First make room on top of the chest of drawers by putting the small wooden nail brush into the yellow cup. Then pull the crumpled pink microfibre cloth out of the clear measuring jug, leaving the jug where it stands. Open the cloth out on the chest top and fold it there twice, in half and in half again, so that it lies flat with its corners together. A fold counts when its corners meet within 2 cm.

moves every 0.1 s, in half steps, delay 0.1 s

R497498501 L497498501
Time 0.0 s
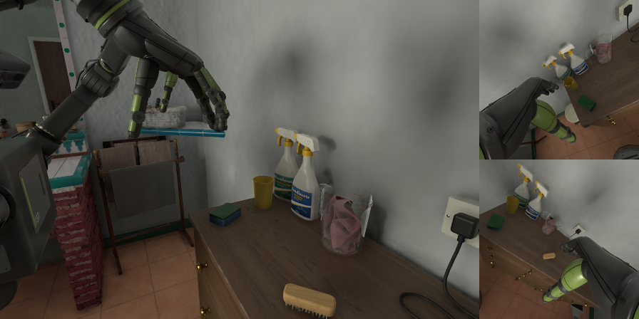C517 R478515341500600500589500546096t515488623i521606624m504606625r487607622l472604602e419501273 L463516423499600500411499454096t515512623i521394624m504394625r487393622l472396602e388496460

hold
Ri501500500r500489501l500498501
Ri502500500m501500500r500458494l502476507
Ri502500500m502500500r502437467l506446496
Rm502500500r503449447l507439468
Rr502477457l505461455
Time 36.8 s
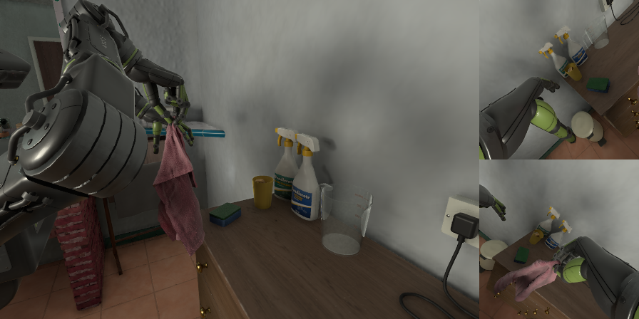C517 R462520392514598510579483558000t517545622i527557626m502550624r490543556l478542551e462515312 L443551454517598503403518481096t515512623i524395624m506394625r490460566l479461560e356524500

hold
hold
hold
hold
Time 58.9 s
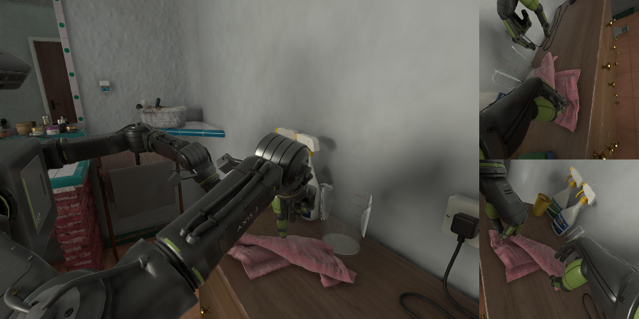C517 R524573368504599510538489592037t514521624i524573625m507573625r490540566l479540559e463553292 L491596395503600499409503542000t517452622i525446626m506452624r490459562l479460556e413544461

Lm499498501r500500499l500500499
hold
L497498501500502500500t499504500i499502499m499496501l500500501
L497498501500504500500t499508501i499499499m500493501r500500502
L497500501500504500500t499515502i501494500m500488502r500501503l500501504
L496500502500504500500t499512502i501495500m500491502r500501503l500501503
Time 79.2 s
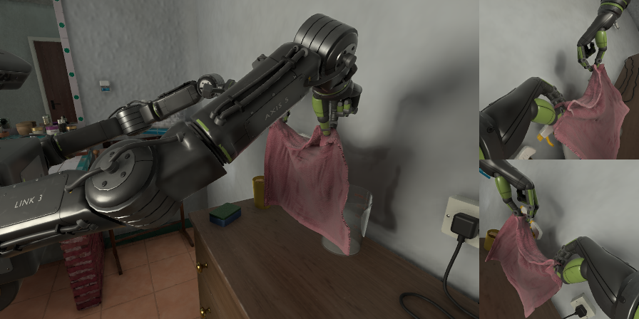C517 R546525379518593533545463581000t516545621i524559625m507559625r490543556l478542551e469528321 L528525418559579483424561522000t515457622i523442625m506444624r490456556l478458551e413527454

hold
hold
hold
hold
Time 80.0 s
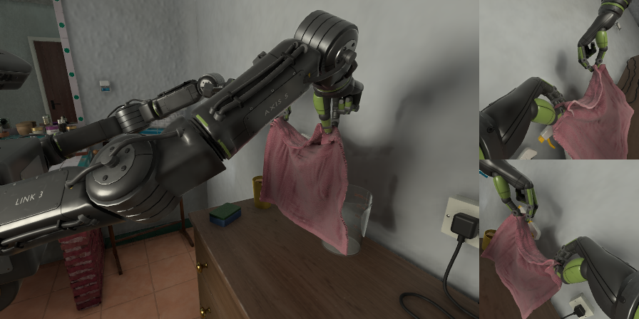C517 R546525379519593533545463581000t516545621i524559625m507559625r490543556l478542551e469528322 L528525418559579483424562522000t515457622i523442625m506444624r490456556l478458551e413526454

hold
hold
hold
hold
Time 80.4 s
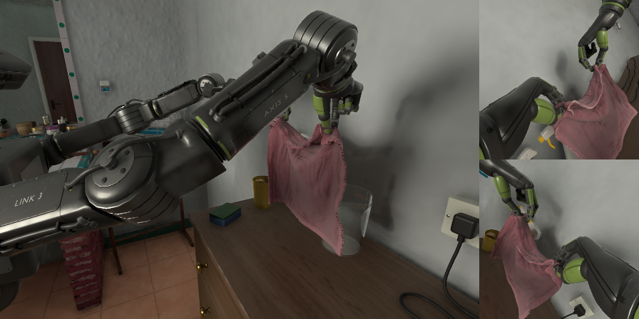C517 R546525379519593533545462581000t516545621i524559625m507559625r490543556l478542551e469528321 L528525418559579483424562522000t515457622i523442625m506444624r490456556l478458551e413526454

hold
hold
hold
hold
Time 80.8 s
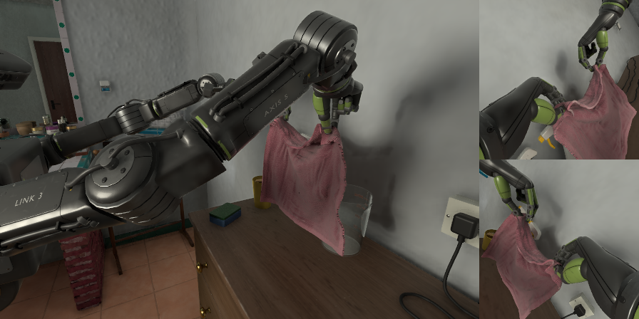C517 R546525379519593533545463581000t516545621i524559625m507559625r490543556l478542551e469528321 L528525418559579483424562522000t515457622i523442625m506444624r490456556l478458551e413526454

hold
hold
hold
hold
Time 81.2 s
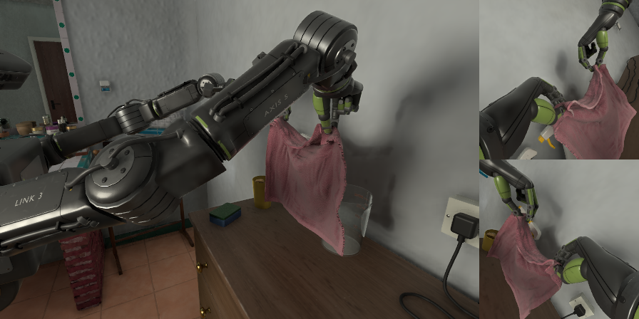C517 R546525379519593533545463581000t516545621i524559625m507559625r490543556l478542551e469528321 L528525418559579483424562522000t515457622i523442625m506444624r490456556l478458551e413526454

hold
hold
hold
hold
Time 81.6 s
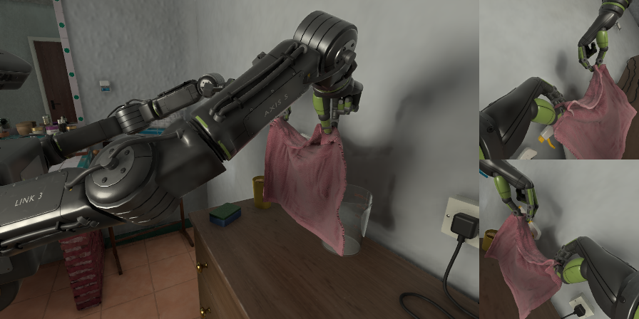C517 R546525379519593533545463581000t516545621i524559625m507559625r490543556l478542551e469528321 L528525418559579483424562522000t515457622i523442625m506444624r490456556l478458551e413526454

hold
hold
hold
hold
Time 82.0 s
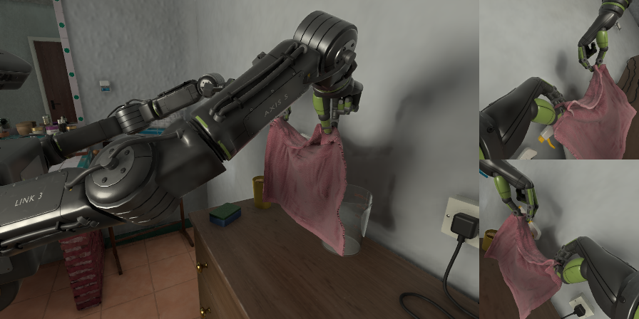C517 R546525379519593533545463581000t516545621i524559625m507559625r490543556l478542551e469528321 L528525418559579483424562522000t515457622i523442625m506444624r490456556l478458551e413526454

hold
hold
hold
hold
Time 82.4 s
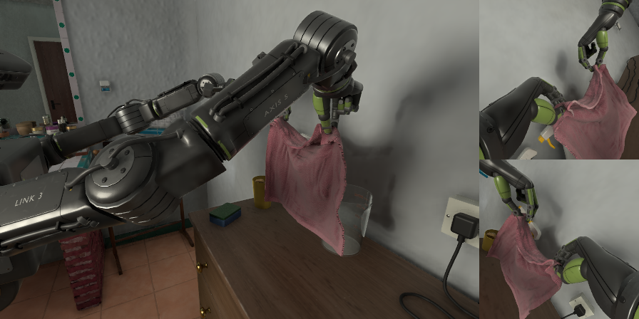C517 R546525379519593533545463581000t516545621i524559625m507559625r490543556l478542551e469528321 L528525418559579483424562522000t515457622i523442625m506444624r490456556l478458551e413526454

hold
hold
hold
hold
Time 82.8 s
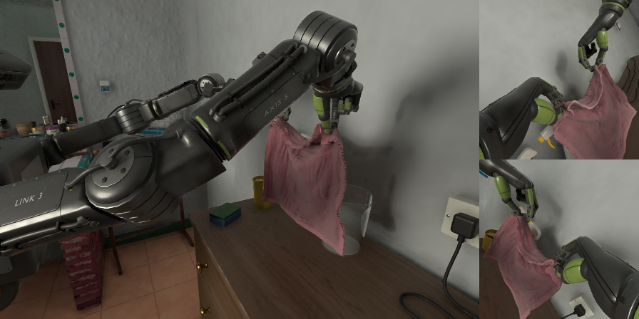C517 R546525379519593533545463581000t516545621i524559625m507559625r490543556l478542551e469528321 L528525418559579483424562522000t515457622i523442625m506444624r490456556l478458551e413526454

hold
hold
hold
hold
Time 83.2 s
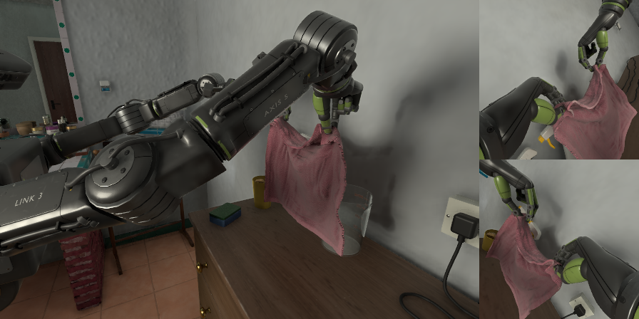C517 R546525379519593533545463581000t516545621i524559625m507559625r490543556l478542551e469528321 L528525418559579483424562522000t515457622i523442625m506444624r490456556l478458551e413526454

hold
hold
hold
hold
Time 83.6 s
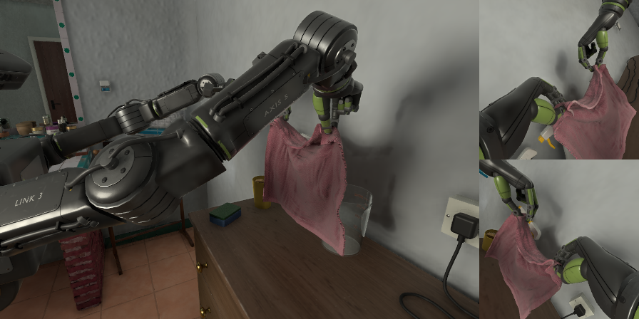C517 R546525379519593533545463581000t516545621i524559625m507559625r490543556l478542551e469528321 L528525418559579483424562522000t515457622i523442625m506444624r490456556l478458551e413526454

hold
hold
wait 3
R498504503 L497506501
R501512503 L499516502501502503500
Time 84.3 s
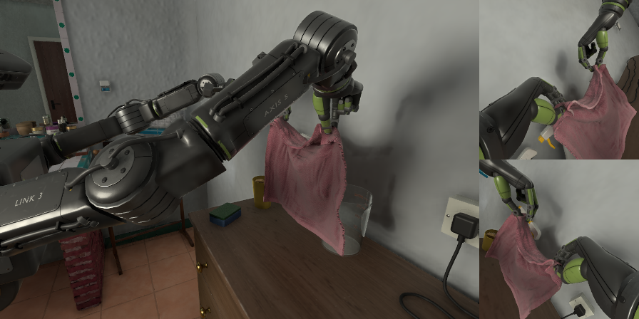C517 R546525379519593533545463581000t516545621i524559625m507559625r490543556l478542551e469528321 L528525418559579483424562522000t515457622i523442625m506444624r490456556l478458551e413526454

R505522503499498502500 L502528504e506506494
R508532502497496501500 L505538503501502505500e506508490
R501538503497496501500 L502544501502504508500
R495544497496496502500e505524484 L495552497504504509500
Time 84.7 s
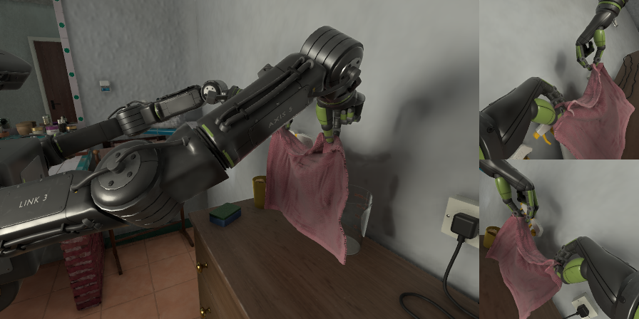C517 R548531380517593532544464582000t516545621i524559625m507559625r490543556l478542551e469530323 L529532419556581483423559524000t515457622i523442625m506444624r490456556l478458551e413528453

R488546493495496501500e506526474 L487550495504504509500
R480546491494496503500 L479550492503504511500
R468546488494496503500 L470548487504504514500
R459544483494494503500 L462544482505504515500
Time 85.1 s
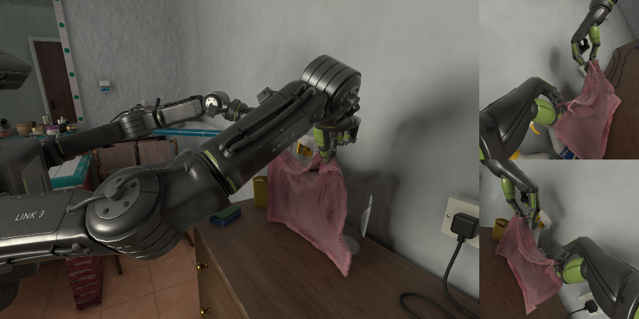C517 R545541378514595528542468585000t516545621i524559625m507558625r490543556l478542551e470536317 L527544417549586483419551528000t515457622i523442625m506444624r490456556l478458551e414531455

R452544479494494503500 L457542479505504515500
R449542477491494504500 L451542476505506515500
R447542476491494504500 L450540475505506515500
R446542477492494505500t503522489 L449538477505504515500
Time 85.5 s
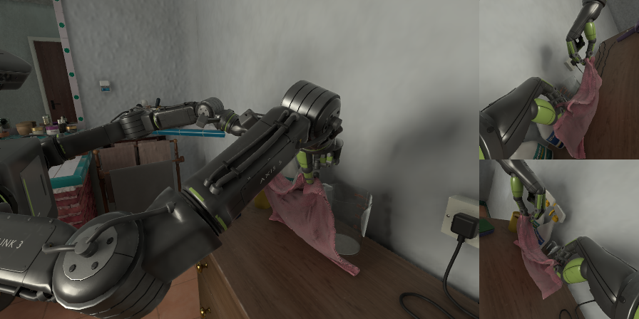C517 R536551373511597523539474588000t516545622i524559625m507558625r490543556l478542551e468545304 L517554412539591485415541533000t515458622i523442625m506444624r490456556l478458551e411532461

R444542476492494505500 L450538475506504513500
R444542476491494504500e479514453 L450540475506504513500
R446544477491494504500 L448542474505504515500
R448546478492494505500 L449542477506504513500t503475488
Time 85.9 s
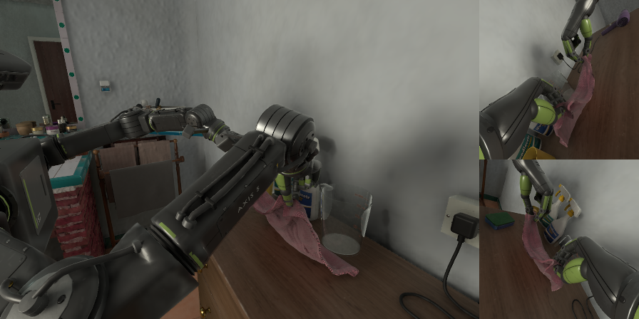C517 R523563367507598517535482592000t516545622i524559625m507558625r490543556l478542551e462551290 L505564406527596489412530537000t515458622i523443625m506444624r490456556l478458551e409532465

R449546479492494505500 L452544479505504512500
R449548479492494502500 L452546479505502512500
R449550479492494502500 L452548479505502512500i498516494
R451550481492496502500 L453546477506504510500
